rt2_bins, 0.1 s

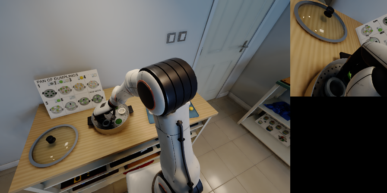R 519 262 67, 0 0 -100, 40 92 0, 27, tips 21 33 176, 22 101 178, 9 62 97, -14 58 87, -31 57 78. Base. Camera 20 134 748, 69 -21 -70, -29 -96 0

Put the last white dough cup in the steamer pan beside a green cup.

0 128 128 127 128 128 128 232 128 128 128 128 128 128 128 128 128 128 128 128 128 128 128 128 128 128
